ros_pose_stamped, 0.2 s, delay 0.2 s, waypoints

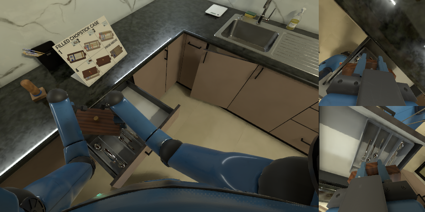R 470 142 881, 0 1 -100, -99 16 0, 34. L 516 436 886, 4 25 -97, 99 -16 0, 34. Base. Head -6 57. Camera 99 -13 1607, 54 -5 -84, -10 -100 0
right_pose: {position: {x: 0.4702, y: 0.1424, z: 0.8808}, orientation: {x: -0.649, y: 0.761, z: 0.005, w: 0.003}}
right_gripper: {position: 0.0336}
left_pose: {position: {x: 0.5163, y: 0.4364, z: 0.8856}, orientation: {x: -0.754, y: -0.644, z: -0.094, w: 0.083}}
left_gripper: {position: 0.0336}
base: {forward: 0.0000, left: 0.0000, turn_left: 0.000}
head: {pan: -0.099, tilt: 1.002}

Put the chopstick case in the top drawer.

right_pose: {position: {x: 0.4709, y: 0.1462, z: 0.8808}, orientation: {x: -0.650, y: 0.760, z: 0.002, w: 0.000}}
right_gripper: {position: 0.0000}
left_pose: {position: {x: 0.5166, y: 0.4396, z: 0.8842}, orientation: {x: -0.754, y: -0.646, z: -0.091, w: 0.079}}
left_gripper: {position: 0.0236}
base: {forward: 0.0308, left: -0.0115, turn_left: -0.070}
head: {pan: -0.105, tilt: 1.002}
